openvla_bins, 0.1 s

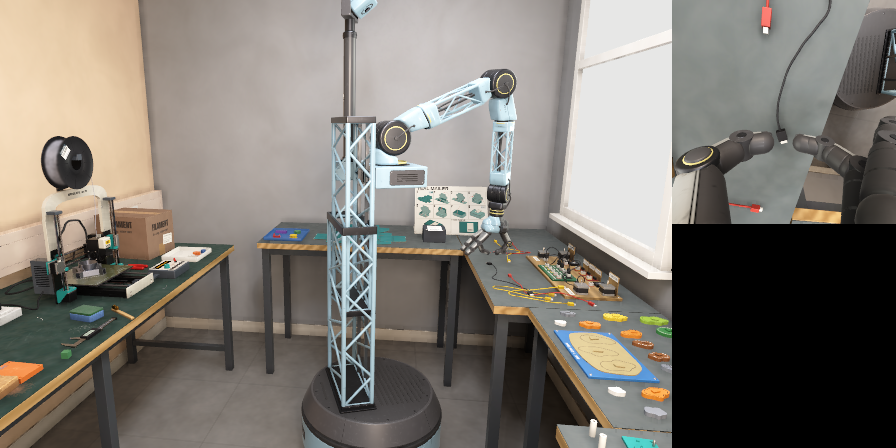R 704 135 2077, -4 98 21, -100 -3 -3, 22, tips 0 -24 157, 30 122 160, 0 21 160, -30 124 157. Base. Camera 635, 0 -98 -21

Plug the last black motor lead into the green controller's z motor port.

132 132 107 128 131 128 35 128 128 128 128 129 127 128 128 128 128 128 128 128 128 128
